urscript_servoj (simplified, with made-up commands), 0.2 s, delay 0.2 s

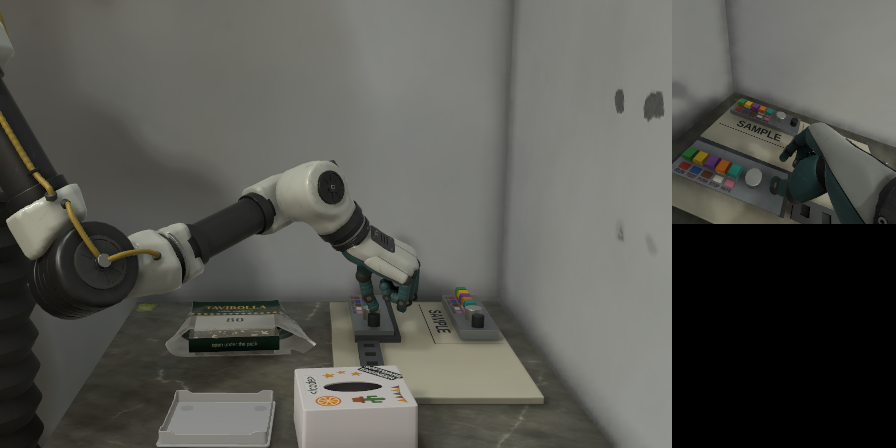R joints 12 24 94 8 -65 58, 538 -398 60, 28 26 -92, 68 -74 0, 13, tips 15 27 125, 15 67 126, 6 43 74, -10 40 66, -22 39 60. Torso joints 345. Camera -384 -1154 411, 72 67 -19, 68 -73 1
servoj([0.2154, 0.4178, 1.6443, 0.1357, -1.1304, 1.0199])
rq_move(221)
set_thumb([0.015, 0.027, 0.125])
set_index([0.015, 0.067, 0.126])
set_middle([0.006, 0.043, 0.074])
set_ring([-0.010, 0.040, 0.066])
set_little([-0.022, 0.039, 0.060])
set_torso([0.345])

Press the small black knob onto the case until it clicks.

servoj([0.2020, 0.4037, 1.5964, 0.1194, -1.0736, 1.0150])
rq_move(220)
set_index([0.015, 0.066, 0.126])
set_middle([0.006, 0.044, 0.074])
